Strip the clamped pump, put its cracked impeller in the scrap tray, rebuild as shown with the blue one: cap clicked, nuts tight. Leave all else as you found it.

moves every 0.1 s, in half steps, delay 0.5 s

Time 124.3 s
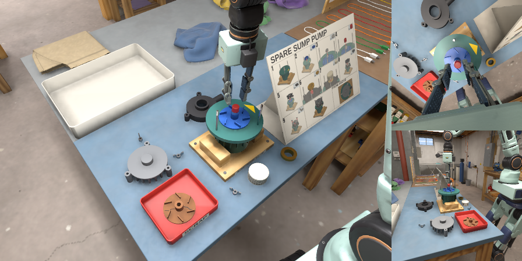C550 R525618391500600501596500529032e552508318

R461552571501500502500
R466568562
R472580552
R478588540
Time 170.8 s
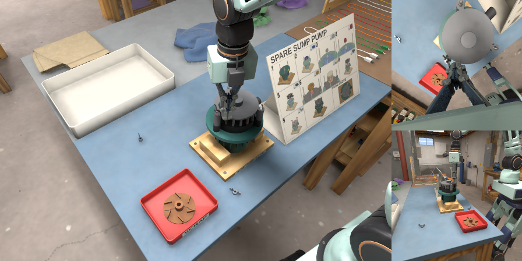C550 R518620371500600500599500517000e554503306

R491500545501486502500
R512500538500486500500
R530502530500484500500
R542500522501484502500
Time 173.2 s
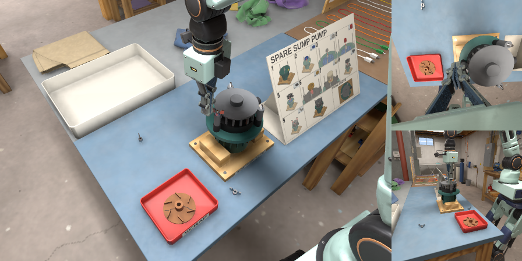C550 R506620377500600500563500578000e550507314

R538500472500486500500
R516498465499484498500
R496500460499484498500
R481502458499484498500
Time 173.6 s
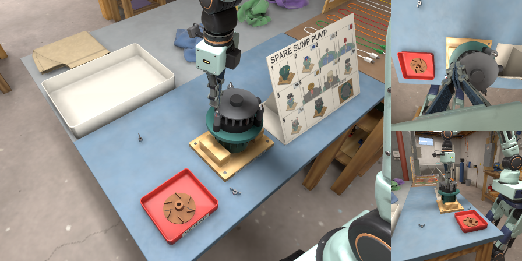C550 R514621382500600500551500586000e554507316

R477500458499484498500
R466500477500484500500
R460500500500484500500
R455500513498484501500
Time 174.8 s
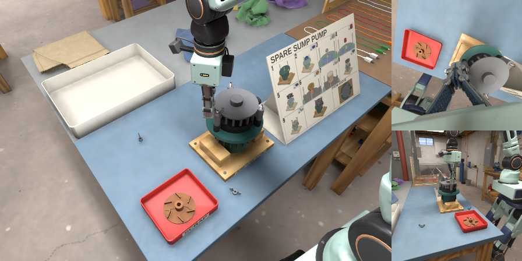C550 R507619372501600499522500598000e553505311

hold
hold
hold
hold
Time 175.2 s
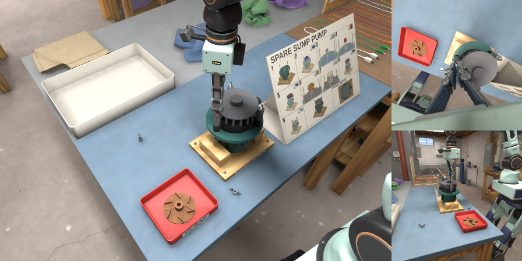C550 R513615376500600500522500598010e556504311

R500514500500494500500
R500528500500486500500
R498530501500484500500
R498522501500486500500
R500512500500492500500
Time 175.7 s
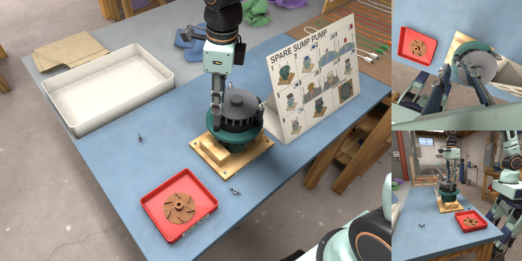C550 R513615376500600500522500598034e556504311

hold
hold
R500500500500500500475
hold
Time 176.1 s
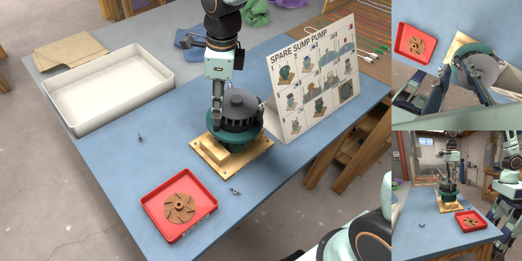C550 R513620376500600500513500599034e555505313

hold
hold
hold
hold
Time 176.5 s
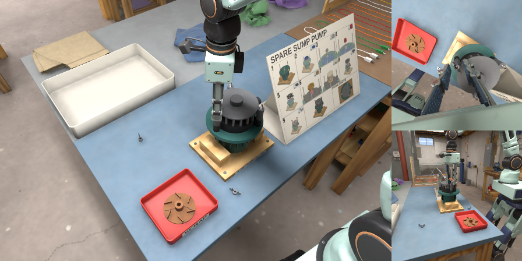C550 R513621376500600500510500599034e555506314

hold
R500498500500500500496
hold
hold
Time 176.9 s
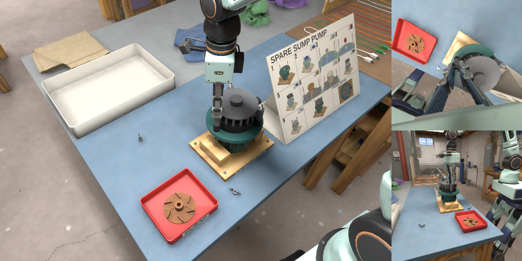C550 R513621376500600500510500599012e555506314

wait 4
R501498502
hold
hold
R501498502500546500500
R501498502500594500500
R500498500500608500500
R500498500500608500500
R500496500498610501500
R500496500498608501500
R500498500500608500500
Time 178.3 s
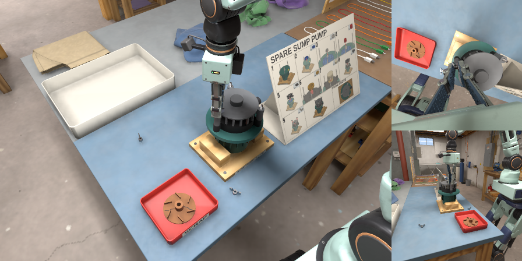C550 R513621376500600500544500590012e554506313

R500498500500606500500
R499498498501580502500
R500500500500482500500
hold
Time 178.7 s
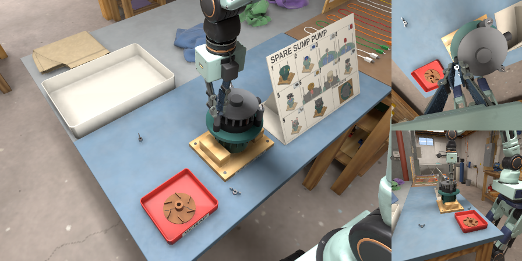C550 R513621376500600499596500529012e551506311

hold
hold
hold
R500500500500500500515
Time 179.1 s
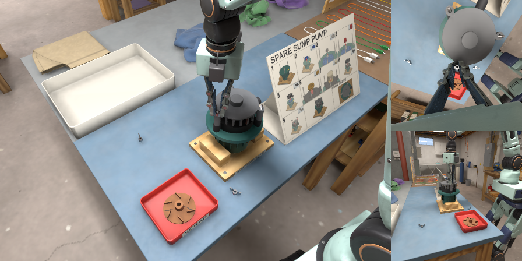C550 R513621377501600500600499490013e550506311

hold
hold
hold
R500496500
R499478498
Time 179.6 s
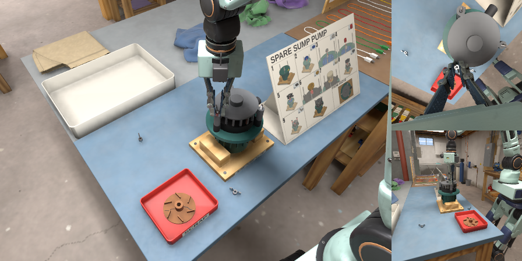C550 R513621377501600500600499496013e550506311

R501458497501498502500
R504448491501492502500
R508454480500484500506
R517478458500478500500
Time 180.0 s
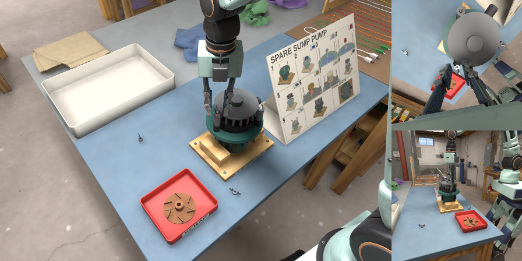C550 R513621377501600500600499496028e550506311

R526506436500476500500
R532536424499476498500
R529558423499476498500
R524576432500476500500
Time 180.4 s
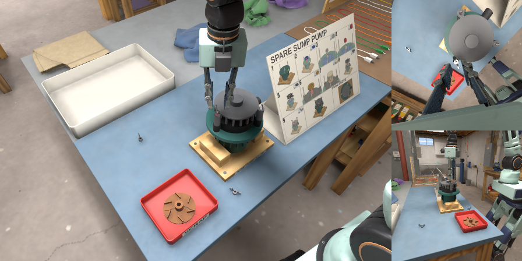C550 R514612375500600500600500501028e553504307

R523584442500476500500
R520592450499476498500
R515596459499478498500
R512602470500476500500
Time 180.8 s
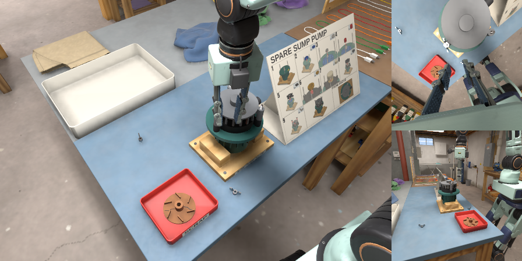C550 R520618359500600500598500521034e560500296

R509598478500476500500
R506592486500476500500
R503578492500476500500
R502558495500480500500
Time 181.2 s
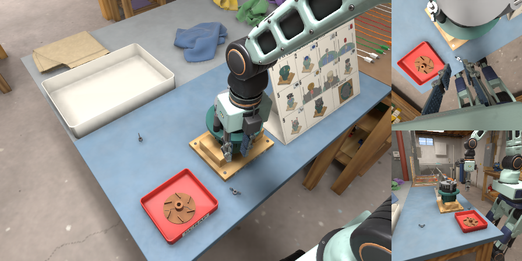C550 R524635348500600500593499537034e558500297

R501538497501482502500
R500518500
R500504500500498500500
R500500500
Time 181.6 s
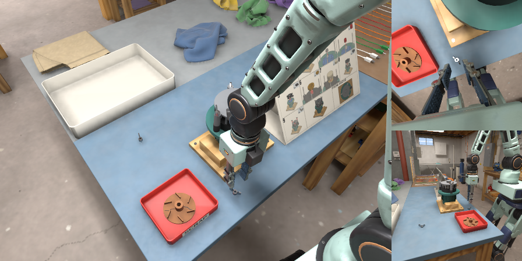C550 R526657344501600500585499553034e549506311

hold
hold
hold
R499518503
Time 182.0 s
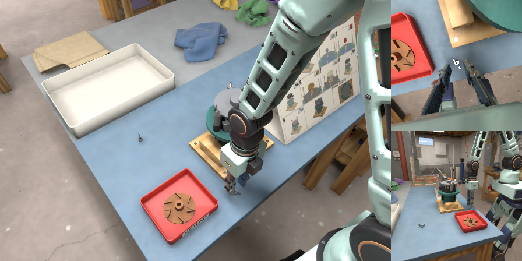C550 R526664343500600500579500562034e544511319

R500534504
R499536503
R500526500
R500514500
R500504500
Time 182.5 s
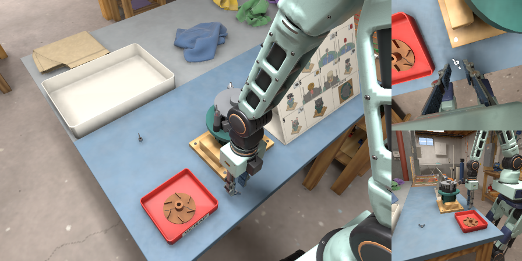C550 R526665344500600500579500562034e543512321

hold
R500500500500500500475
hold
hold
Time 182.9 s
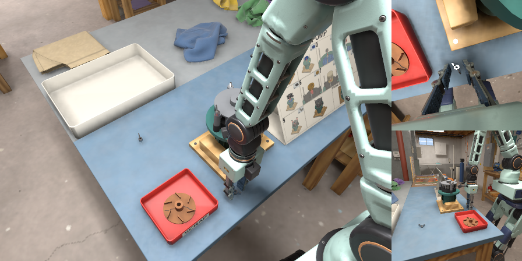C550 R526671344501600500579500562034e540516325

hold
hold
hold
R500500500500500500496
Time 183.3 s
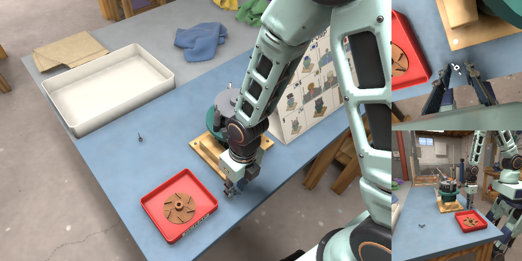C550 R526671344500600500579500562030e540516325

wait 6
R500502500
hold
hold
R500480500
R500454500
R504428503
R504412509
R509402518
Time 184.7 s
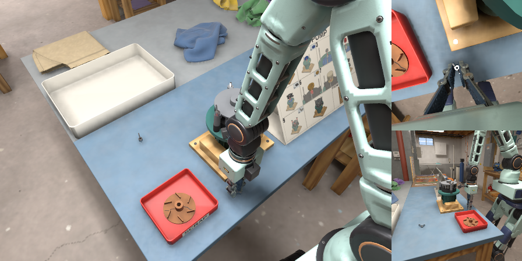C550 R526671344501600500579500562012e540516325

R512400525500498500500
R516404532
R519406542
R522410549
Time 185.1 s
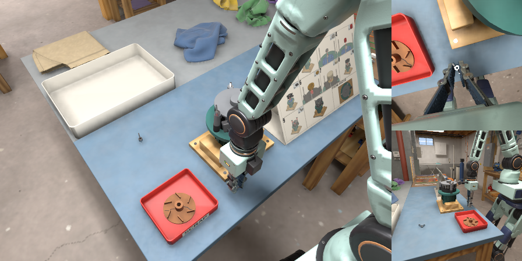C550 R526660345500600500579500562012e549507314

R526416556
R529422568499498498500
R532432573
R533446575
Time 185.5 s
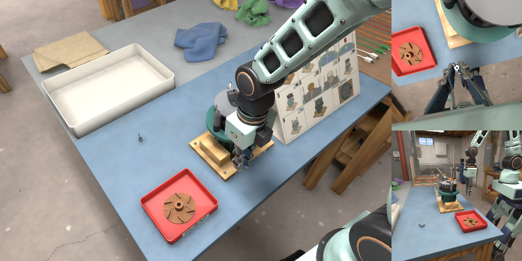C550 R529638351500600501578500562012e560501299

R534460573
R529480564
R523500551
R512516530
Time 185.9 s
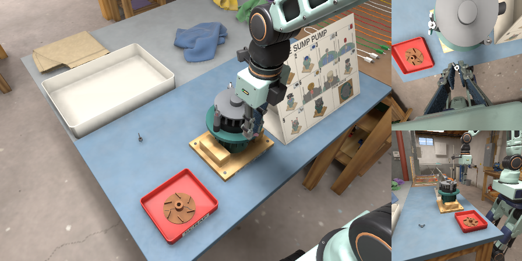C550 R535620364500600500578500563012e563500297

R504524512
R501516502
hold
hold
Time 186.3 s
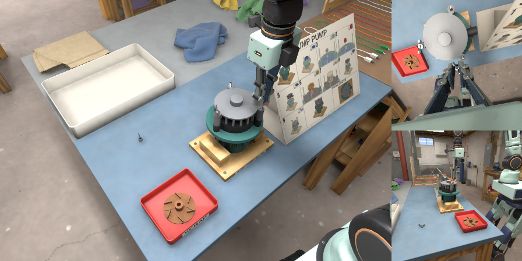C550 R541613377500600499578500563012e563501303

R500500500500498500500
hold
hold
hold
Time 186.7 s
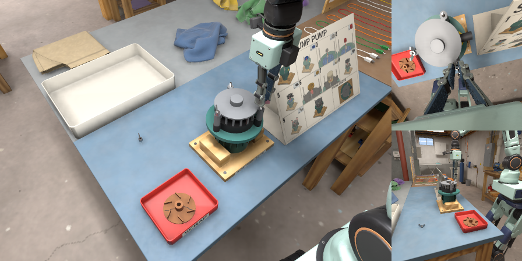C550 R543616381500600500578500563012e562502307

R500502500
R500504500
R500508500
R500508500
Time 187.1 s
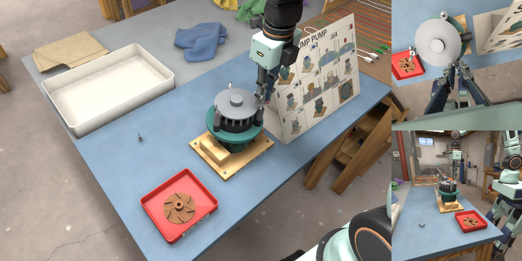C550 R543616381500600500577500564012e562502307

R500508500
R500508500
R500510500
R500510500
R500510500
